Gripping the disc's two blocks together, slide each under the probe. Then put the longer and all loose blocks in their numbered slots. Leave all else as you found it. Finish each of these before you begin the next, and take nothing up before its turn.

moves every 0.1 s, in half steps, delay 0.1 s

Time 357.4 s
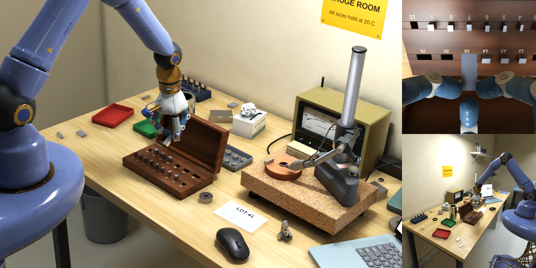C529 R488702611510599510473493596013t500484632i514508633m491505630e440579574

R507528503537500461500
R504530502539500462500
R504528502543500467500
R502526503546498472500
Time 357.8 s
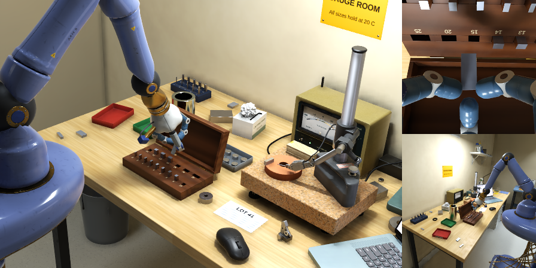C529 R491707612536586535468476592013t500484632i514508633m491505630e447578565

R502526503548496478500
R501526504541496485500
R498526504529496490500e566572469
R497530502517498493500
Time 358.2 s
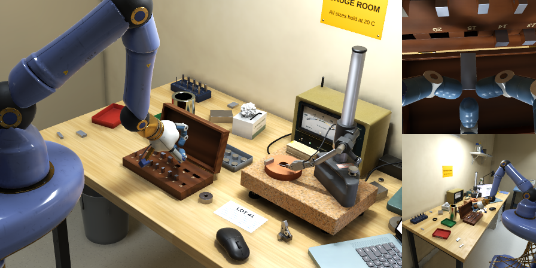C529 R492712613546566559461456581013t500484632i514508633m491505630e465591555

R497530502
R498518501
Rt500504498i495495495
R499500498
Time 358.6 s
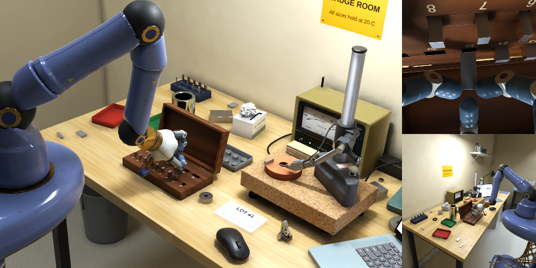C529 R492717613547562562460452578013t500484632i514508633m491505630e472600554

hold
R500500500501500502500
R499498503501500509500
R501498504503502515500
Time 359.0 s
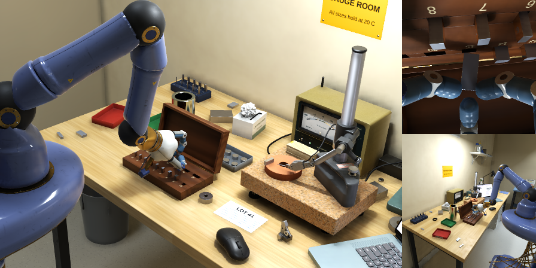C529 R492717613547563562461451578012t500483633i513508632m491505630e472600553

R499502503503502512500
R500506500502500506500i497494497
R504506502
R505504504
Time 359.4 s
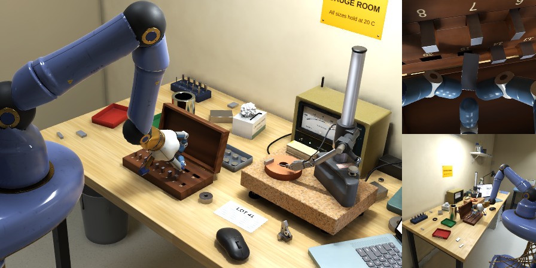C529 R492718614542565563465448578012t500483633i513508632m491505630e472600551

R507502503
R507502503
R506502501
R506500501
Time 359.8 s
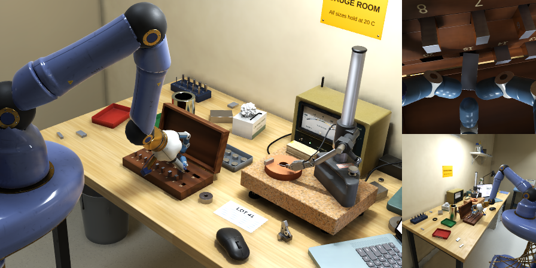C529 R493719615542565563465448578012t500483633i513508632m491505630e473601551

hold
hold
hold
R498500501498496489500
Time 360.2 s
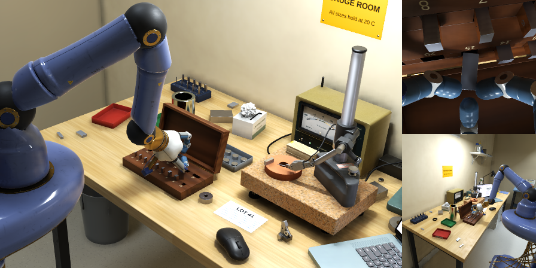C529 R494719615542565563465448578012t500483633i513508632m491505630e473601551

R498500501497494481500
R498500501496496483500
R496502501494500492500
R496504501493500493500
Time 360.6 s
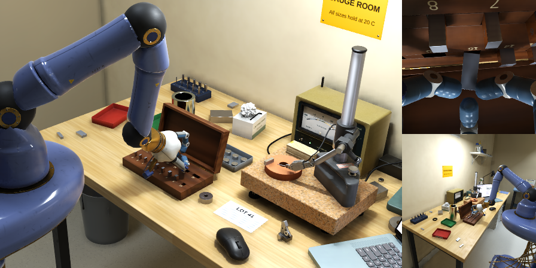C529 R494719615547562563457454578012t500483633i513508632m491505630e473602554

R495506503493500493500
R497506502495500496500
hold
Rt500505497i499494498
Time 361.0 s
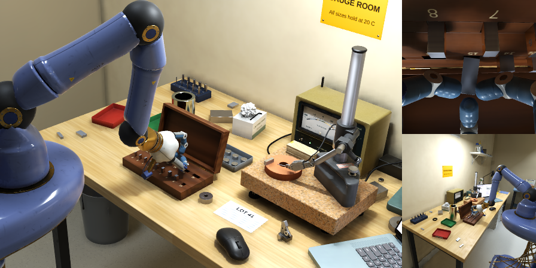C529 R493720615549563560456459579012t500483633i513508632m491505630e471602559

hold
hold
hold
hold
R501498502
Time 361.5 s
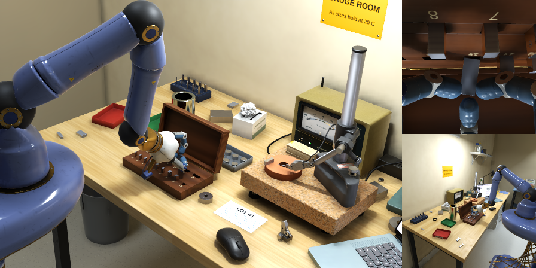C529 R493720615549563560456459579013t500483633i514508632m491505630e471602559

R503498501
R504498499
hold
hold
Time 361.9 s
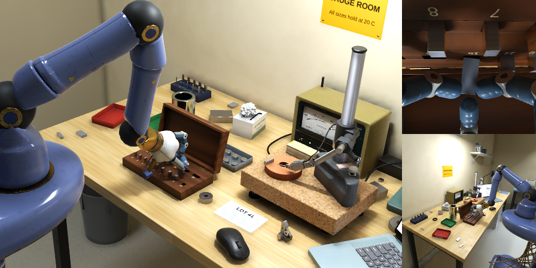C529 R494719615549563560456458579013t500484633i514508633m491505630e471602559

R500500500
hold
hold
hold
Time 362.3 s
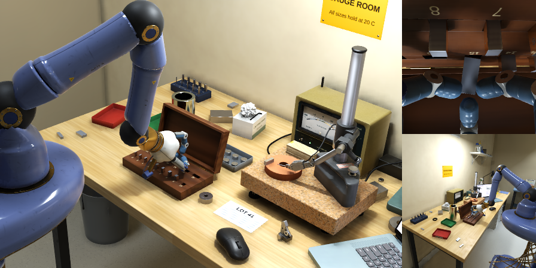C529 R494719615549563560456458579013t500484633i514508633m491505630e471602559

R499502498
R499504498
R499504498
hold
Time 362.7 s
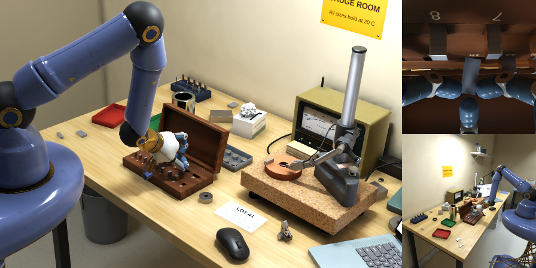C529 R494720615549563560456458579013t500484633i514508633m491505630e471602559

hold
R499502498496502498500
R496502498492502496500
R493502497489504495500
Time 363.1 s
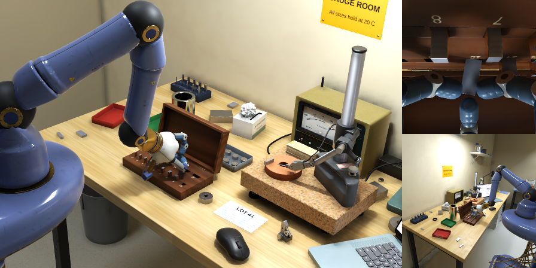C529 R493720615550563559456460581013t500484633i514509633m491505630e471602560

R493502497488504496500
R494500499491504497500
R498500501496502498500
hold
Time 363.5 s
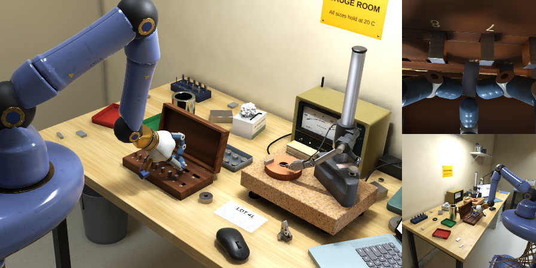C529 R492721614554566553457467584013t500484633i514509633m491505630e468601565

R502500499
hold
R497500499493502500500
R494500499484504498500e482486519
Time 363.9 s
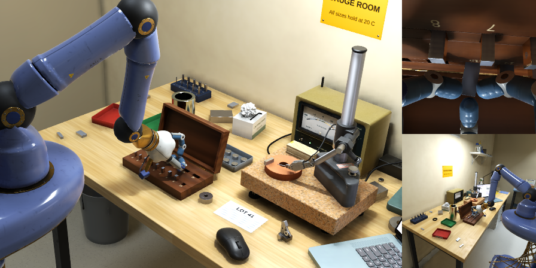C529 R492721614554566553457468584013t500484633i514509633m491505630e468601565

R494502499484504498500
R496502501487502502500
R497504499488502501500
R497502499491502501500t500503498i497495498
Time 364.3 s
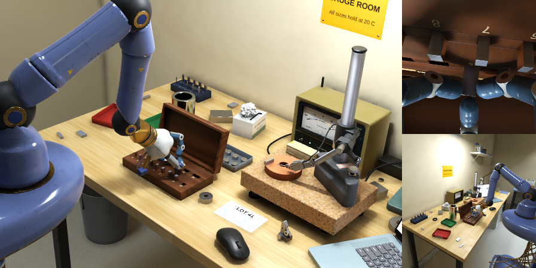C529 R491721614555571544459477588013t500484633i514509633m491505630e464598569

R498500501t500501499i499498499
R498500501t500496501i503504501m496502501
Rt500493501i505505501m493504502
Rt500495501m493504502
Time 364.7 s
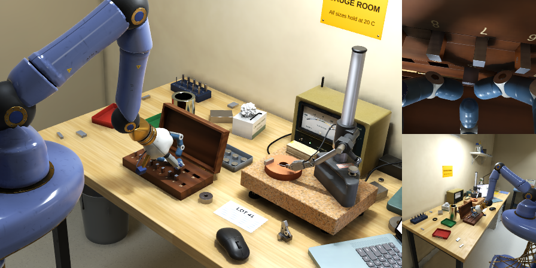C529 R491722614555572542460479589014t500484632i514508632m489506630e462597571

Rm495503502
hold
hold
hold
R496478498
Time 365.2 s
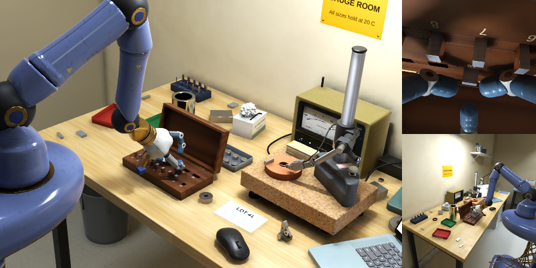C529 R491722614555572542460479589024t500480633i517510633m483510632e462597571

R494456494498500504500
R496446493489500517500m499500500
R498448494481498532500
R499452496469498544500
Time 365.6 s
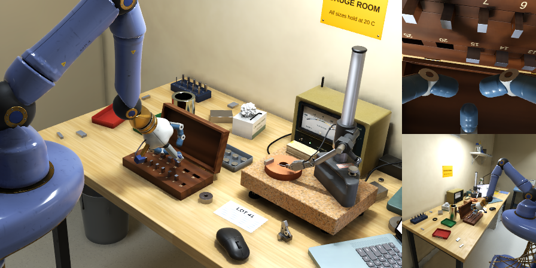C529 R490713613549579538461481590024t500480633i517510633m483510632e457588568

R496456498462498551500
R490456507460498555500e405486577
R483458511458494549500t500497500i502501500m498502500
R458476523460478534500t500496500i503502500m497502500
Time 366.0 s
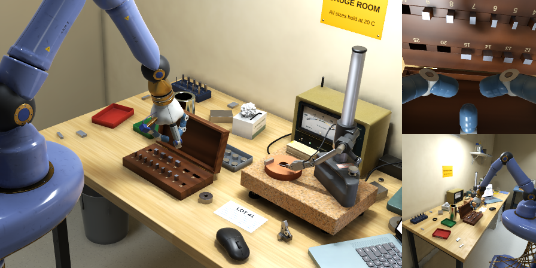C529 R487705612515598515465491593025t500480633i518510633m482510632e438578575

R426494551473460520500i503502500
R408510571485450510500
R401518578495444503500
R398518582498442501500e458512535
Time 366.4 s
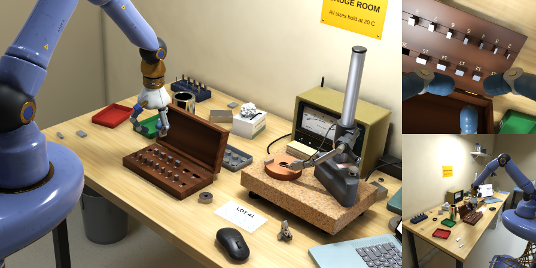C529 R471704623500600500439501579032t500476633i521512633m480512632e431582585

R398518582500442500500e457516536
R399518579501442502500e462520533
R399518579501442502500
R399518579500444500500
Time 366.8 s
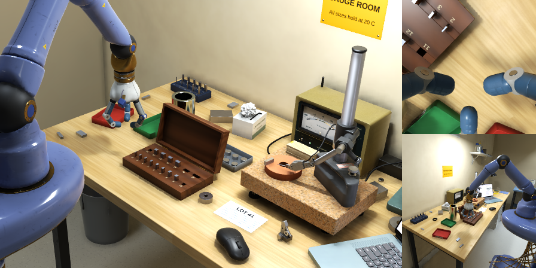C529 R449708640500600499411500545032t500476633i521512633m479512632e422586592

R398518582501444502500
R402516580503444501500
R402518577503444501500
R408522571503448501500
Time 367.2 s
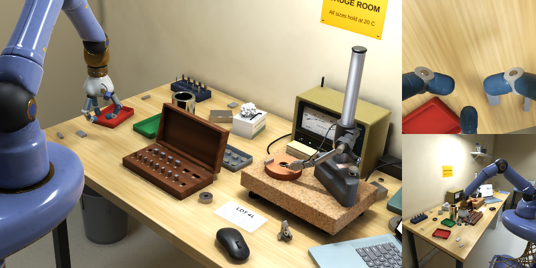C529 R427712658500600499400500504032t500476633i521512633m479512632e414593600

R424528560501456502500e466546532
R454534535501474502500e476540525
R483538514502490499500e494530516
R498524501e503514508
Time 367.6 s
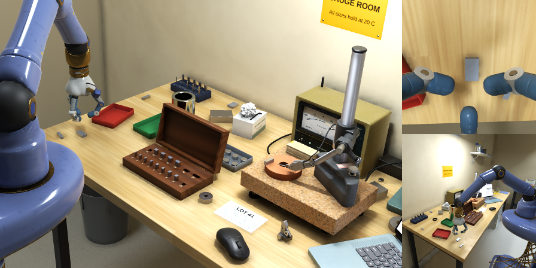C529 R413719668500600499403500477032t500476633i521512633m479512632e408603607

Re501502502
hold
hold
hold
hold
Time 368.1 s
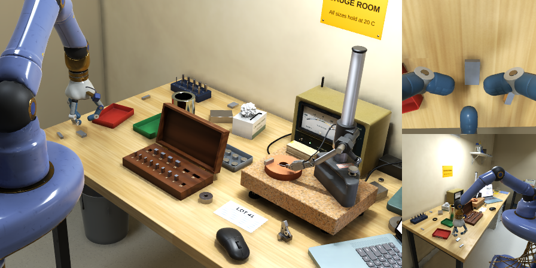C529 R413721668500600500403500477032t500476633i521512633m479512632e408605608

R491516508501504502500
R482534517501506502500
R478542517500506500500
R478540517500506500500
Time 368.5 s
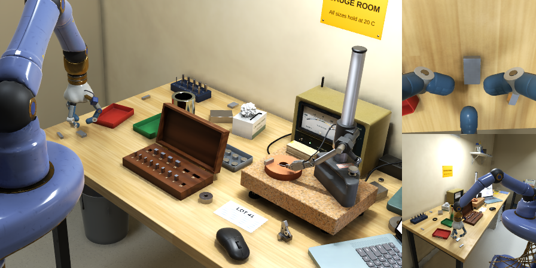C529 R411726671500600500402500480032t500476633i521512633m479512632e407608610

R486532512
R493526504
R498522501
R500522500500502500500
